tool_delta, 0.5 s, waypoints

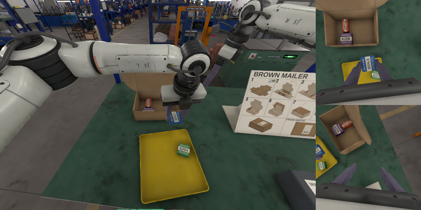R 256 288 459, -15 98 12, 61 -1 80, 92. L 72 352 273, -2 99 15, 99 0 13, 53. Base. Head 0 46. Camera 484, 0 72 70, 100 0 0

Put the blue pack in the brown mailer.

R500500500 L604490529499501509498 B500500500 E500500
